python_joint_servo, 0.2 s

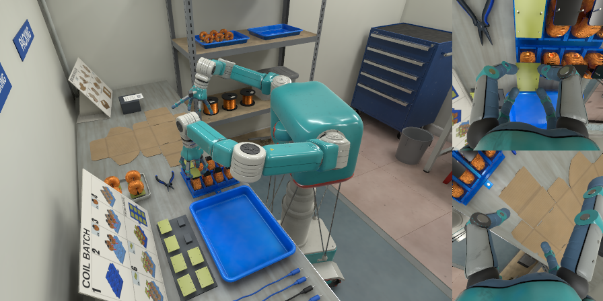R joints 89 61 -51 108 -93 95 -39, 502 -195 1007, 36 10 -93, 27 -96 0, 75, tips 0 -44 123, 96 0 108, 0 44 123, -96 0 108. L joints 99 38 -76 80 -80 92 -55, 520 100 905, -1 1 -100, -46 -89 0, 48, tips 0 30 123, 30 0 123, 0 -31 123, -32 0 123. Torso joints 322. Base. Camera 510 957 1604, -11 -81 -58, -99 15 -2
right.servo_j([1.551, 1.056, -0.886, 1.893, -1.631, 1.667, -0.679])
right.gripper.move(0.075)
right.move_thumb(0.000, -0.044, 0.123)
right.move_index(0.096, 0.000, 0.108)
right.move_middle(0.000, 0.044, 0.123)
right.move_ring(-0.096, 0.000, 0.108)
left.servo_j([1.725, 0.662, -1.324, 1.392, -1.403, 1.598, -0.963])
left.gripper.move(0.048)
left.move_thumb(0.000, 0.030, 0.123)
left.move_index(0.030, 0.000, 0.123)
left.move_middle(0.000, -0.031, 0.123)
left.move_ring(-0.032, 0.000, 0.123)
torso.move(0.322)
base.move(0.000, 0.000, 0.000)

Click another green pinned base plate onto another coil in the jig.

right.gripper.move(0.076)
left.servo_j([1.717, 0.650, -1.329, 1.387, -1.414, 1.583, -0.952])
left.gripper.move(0.033)
left.move_thumb(0.000, 0.025, 0.121)
left.move_index(0.019, 0.000, 0.119)
left.move_middle(0.000, -0.020, 0.120)
left.move_ring(-0.020, 0.000, 0.120)
